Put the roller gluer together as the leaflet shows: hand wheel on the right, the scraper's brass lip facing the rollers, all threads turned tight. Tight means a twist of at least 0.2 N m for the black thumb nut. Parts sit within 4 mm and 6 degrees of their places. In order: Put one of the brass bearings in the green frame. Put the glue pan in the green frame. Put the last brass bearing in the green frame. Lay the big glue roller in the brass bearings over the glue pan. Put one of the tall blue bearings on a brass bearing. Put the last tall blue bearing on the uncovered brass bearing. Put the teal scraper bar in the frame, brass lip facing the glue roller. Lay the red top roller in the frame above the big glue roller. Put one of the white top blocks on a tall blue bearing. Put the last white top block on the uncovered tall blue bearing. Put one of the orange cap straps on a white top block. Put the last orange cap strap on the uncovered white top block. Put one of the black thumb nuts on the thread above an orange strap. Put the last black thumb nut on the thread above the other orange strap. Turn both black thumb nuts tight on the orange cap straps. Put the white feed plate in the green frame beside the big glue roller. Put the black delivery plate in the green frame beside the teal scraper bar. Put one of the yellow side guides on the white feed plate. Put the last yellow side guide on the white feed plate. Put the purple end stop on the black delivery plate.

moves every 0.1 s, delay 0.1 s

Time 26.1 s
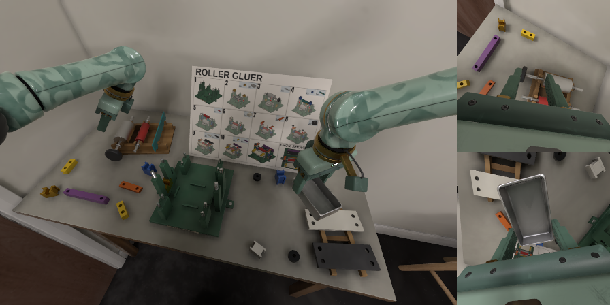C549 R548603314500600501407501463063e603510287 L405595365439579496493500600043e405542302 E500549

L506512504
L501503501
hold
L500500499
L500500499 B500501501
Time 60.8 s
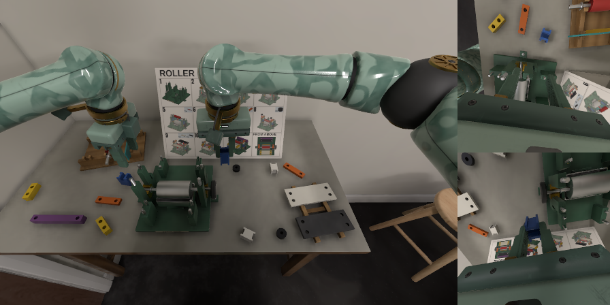C549 R493591331500600501400500494022e563535308 L432594332490600501511500599044e383547287 E500549

R469480478500504500500 L464538512500504495500
R477490484499503500500 L472542509500504495500
R486503490499502501500 L481540506501503496500
R494516495 L490531504501502498500
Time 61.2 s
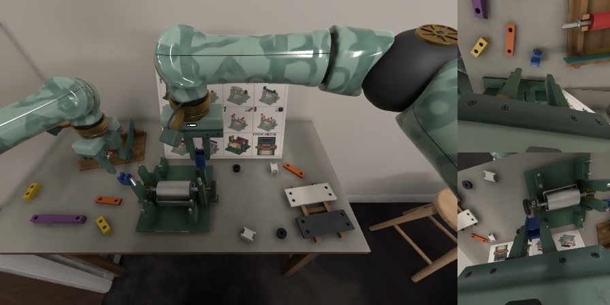C549 R481585323501600501400501500022e552527307 L417611337499600500517500599044e378557278 E500549

R499522498 L496519502501501499500
R500520500 L499508500
R500513500
R500505499
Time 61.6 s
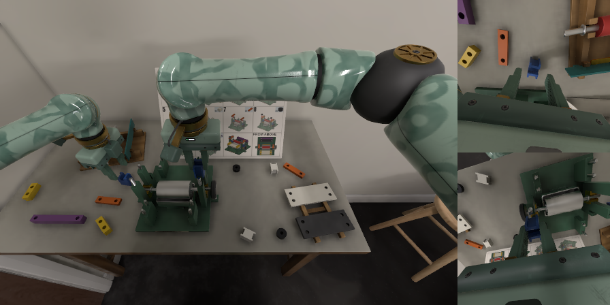C549 R480593322500600500400500500022e551532307 L415618337500600501518499598044e377561275 E500549

hold
hold
R501501499 L502507500500499500500
R501503499 L502514500500498500500
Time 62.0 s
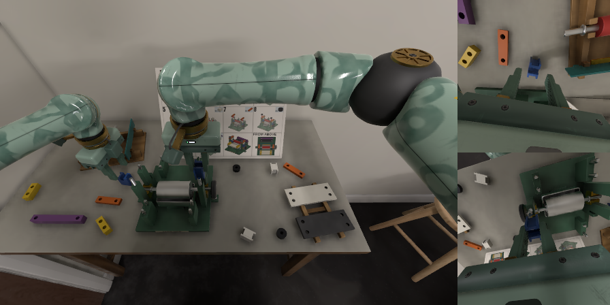C549 R480594322500600500400500500022e551533308 L415618338500600501518499598044e377561275 E500549

R500506499 L501517499
R500508499 L501516499
R500510499 L501512500
R500513499 L500507500
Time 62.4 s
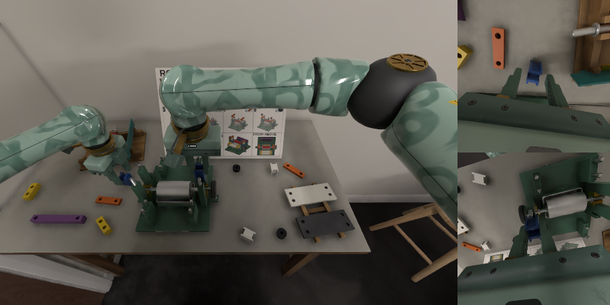C549 R480597322500600501400500500022e551535308 L416626337500600501516499599044e378564275 E500549

R500516499 L500503500
R500518499 L500501499500500500460
R500520499 L500500499500500500460
R500520499 L500500499500500500465
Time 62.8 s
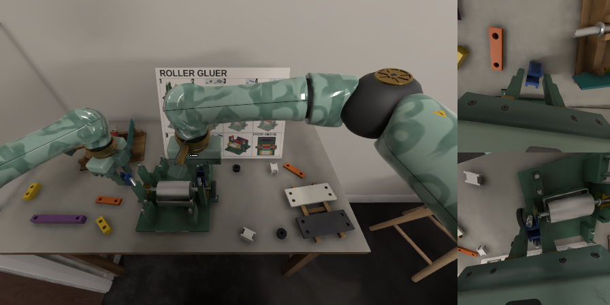C549 R480605322500600501400500500022e550540308 L416627338500600501516499599023e379566275 E500549

R500515499
R500510499
R501506499
hold
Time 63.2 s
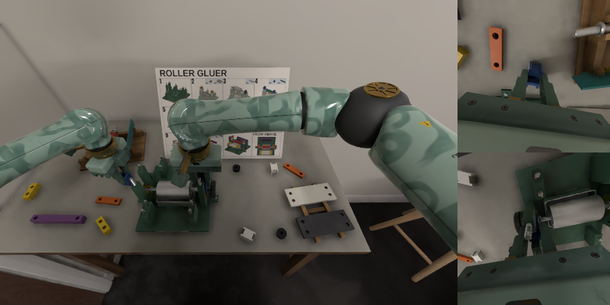C549 R480611322500600501400500500022e550544307 L416627338500600501516499599022e379566275 E500549

R500501499
hold
R500500499
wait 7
R500500499500500500510
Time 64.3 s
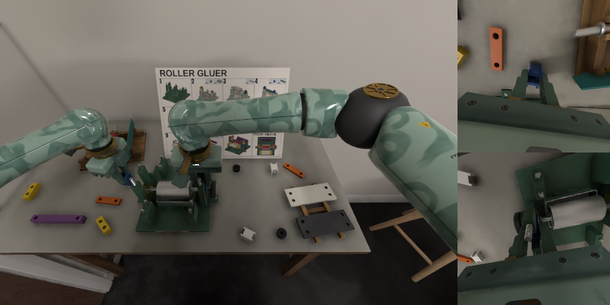C549 R480611322500600501400500500022e550545307 L416627338500600501516499599022e379566275 E500549

R500500499500500500508
hold
hold
R500492500 L500494499500502500500
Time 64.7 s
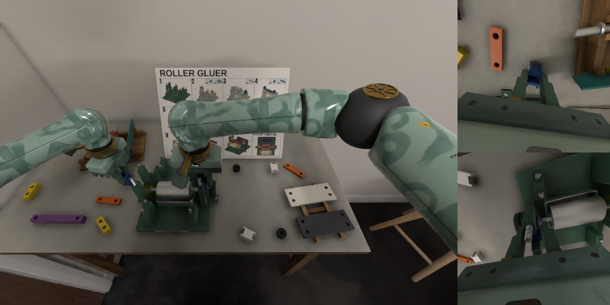C549 R480612322500600501400500500030e550545307 L416627338500600501516499599022e379566275 E500549

R500479500 L501481499500504500500
R501467500 L504466498500513500500
R501458500 L509455494500527500500
R502460500 L513451491500536500500
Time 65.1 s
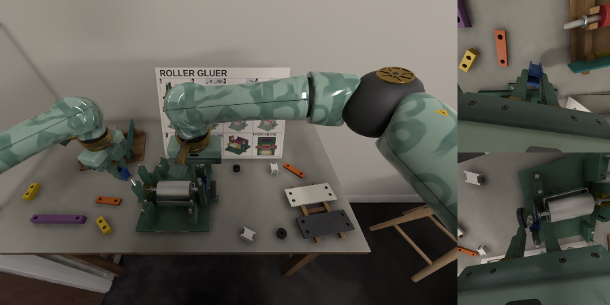C549 R480601322500600501400500501030e551539308 L417617337500600501532499595022e378562275 E500549

R504470501 L515453490500539500500
R513485506e511495501 L518457489499540500500
R528500513 L521459486499541500500
R541512519500500500503 L526462484499540500500
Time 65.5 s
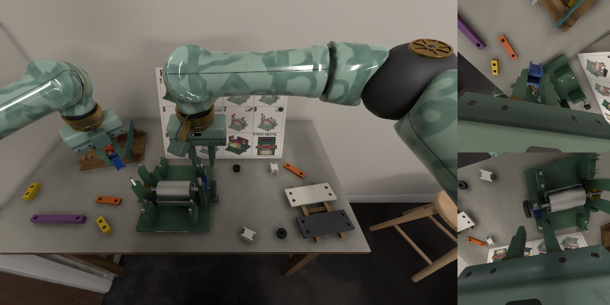C549 R485590324500600501400500500030e554531308 L424597332500600501580499561022e377554277 E500549

R548519522 L530466481500539500500
R551525524500500500508 L529476481500533500500
R551527524 L525489483499524500500
R551528524500500499505 L518504488499516500500
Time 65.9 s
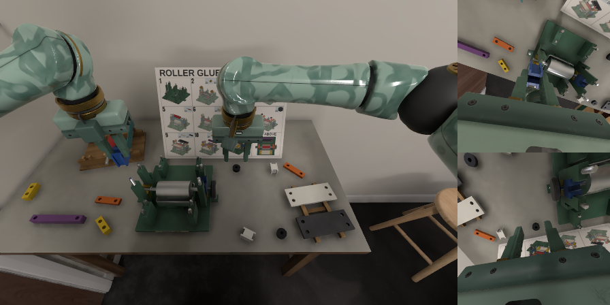C549 R506599334499600501400499500039e571537307 L436584324500600501599500512022e379549282 E500549

R550528524 L509518494500509499500
R548529523 L503523498
R545530521 L500520500
R536529517 L500513500500500500500
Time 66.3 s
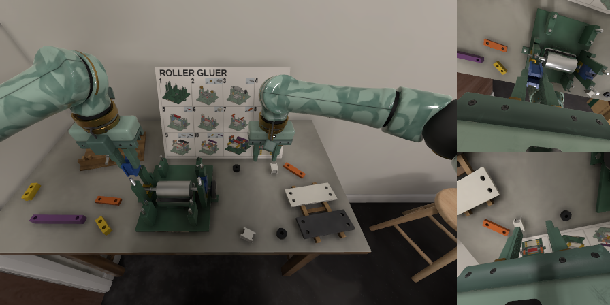C549 R528612344500600501400500500044e585546303 L439592322501600501600499500022e381554282 E500549

R523524511
R512516505 L499501499
R504507501
hold
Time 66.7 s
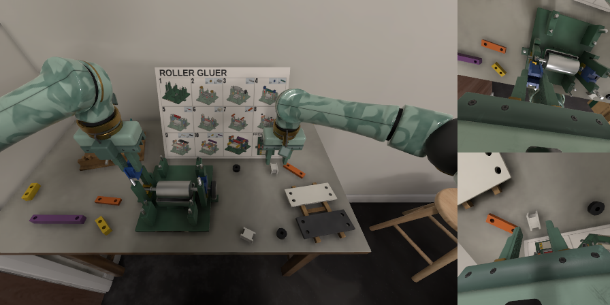C549 R537622349500600501400500500044e589553300 L439594322501600500600499500022e381556282 E500549

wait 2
R500499500
L500500500
L500502500
L501505500
L501507500
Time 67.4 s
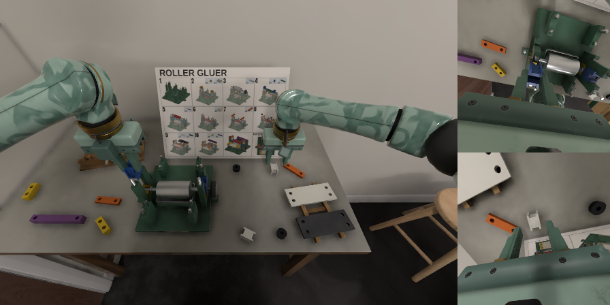C549 R537622349500600501400500500044e589553300 L439595322501600500600499500022e381556282 E500549

L500509500
L500511499
L500517500501500501500e502515496
L500518500
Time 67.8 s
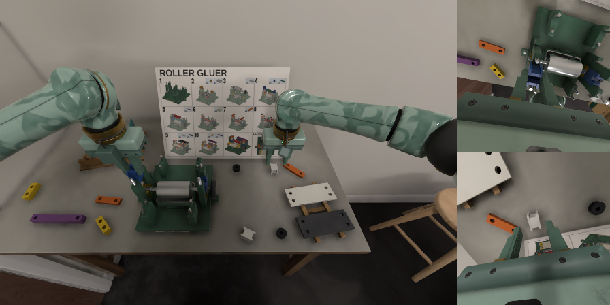C549 R537622349500600501400500500044e589553300 L439599322501600500600499500022e381559281 E500549

L500519500
L500520500
L500517500
L500512500
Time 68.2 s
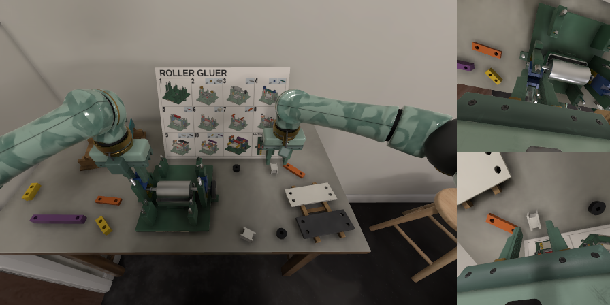C549 R537622349500600501400500500044e589553300 L439608322500600501600500500022e382566279 E500549

L500507500
L500504500
L500502500
hold
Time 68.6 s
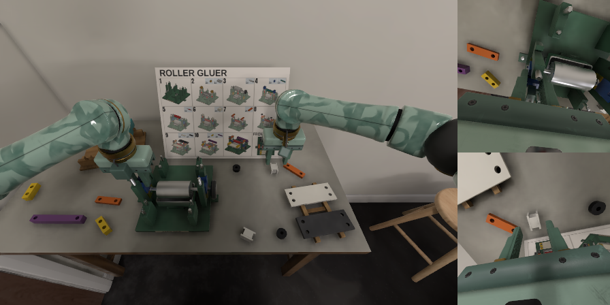C549 R537622349500600501400500500044e589553300 L439612322500600501600500500022e382568278 E500549

hold
L500501500500500500510
L500501500500500500508
hold
hold
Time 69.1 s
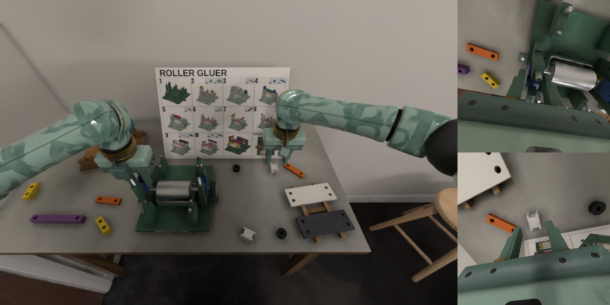C549 R537622349500600501400500500044e589553300 L439612322500600501600500500030e382568278 E500549

L500492499
L500479499
L500466500
L500457500
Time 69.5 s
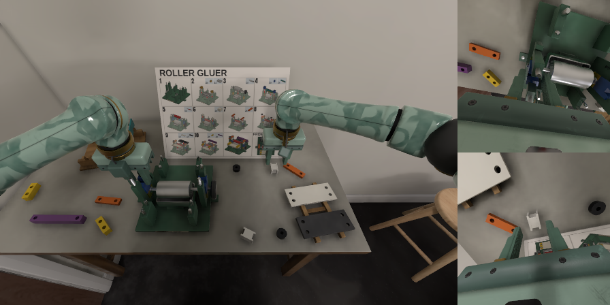C549 R537622349500600501400500500044e589553300 L439608322500600501600500500030e382566279 E500549

L500460501
L499470503
L493482513501499500500
L484493528502497500500
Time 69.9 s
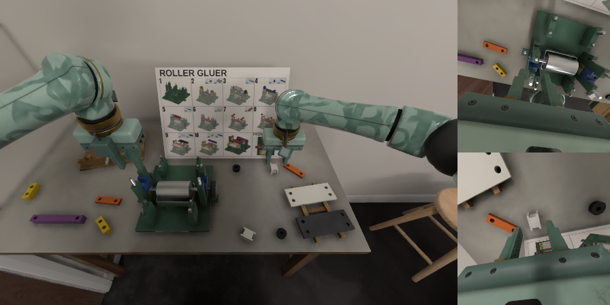C549 R537622349500600501400500500044e589553300 L439592323500600501600500500030e381555283 E500549

L477503541503496501500
L473510550505495501500e512516507
L471514554506494501497e516520508
L471516554506494501500
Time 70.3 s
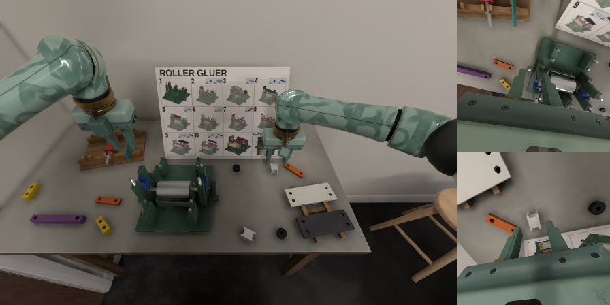C549 R537622349500600501400500500044e589553300 L430592340500600505600500506030e384557285 E500549

L471517554507494501497
L470519554507494501500
L471521553507494502500
L473522550507495502500
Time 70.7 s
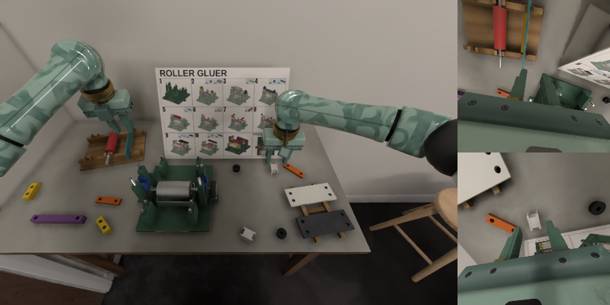C549 R537622349500600501400500500044e589553300 L417599364499599513599499515026e394563291 E500549

L479522539506496501500
L486521526505497501500
L492515514
L496506505
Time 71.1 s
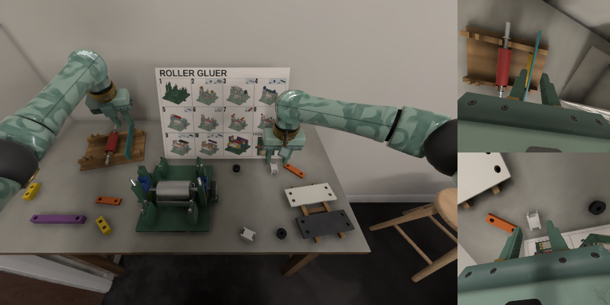C549 R537622349500600501400500500044e589553300 L408609381497598519598499521026e406561299 E500549

L499501501
hold
hold
L501500499
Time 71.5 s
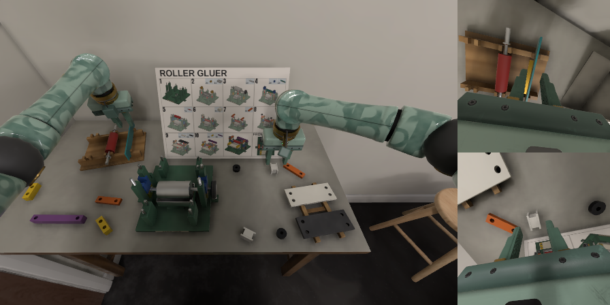C549 R537622349500600501400500500044e589553300 L407611383496598520598499521026e407561299 E500549

L503502499
L503511499
L501520500
L500519500
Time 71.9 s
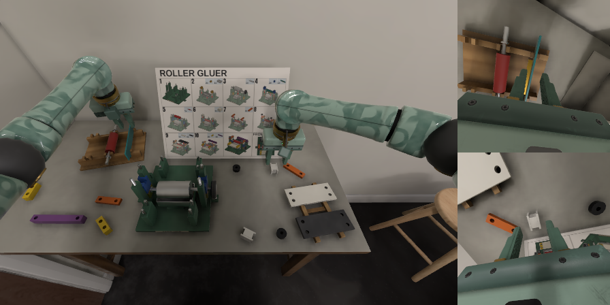C549 R537622349500600501400500500044e589553300 L408613382496598520598500521026e408562299 E500549

L500512499
L501506499
L501503500
L500501500
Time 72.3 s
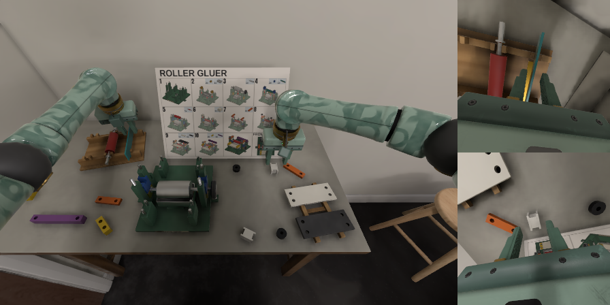C549 R537622349500600501400500500044e589553300 L408619382496598520598500521026e409564299 E500549

hold
L500499499500499500474
hold
hold
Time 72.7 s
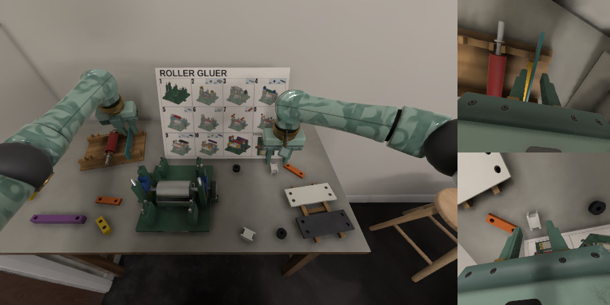C549 R537622349500600501400500500044e589553300 L408620383496598520598500522020e409564299 E500549

hold
hold
hold
L500499500501500500500
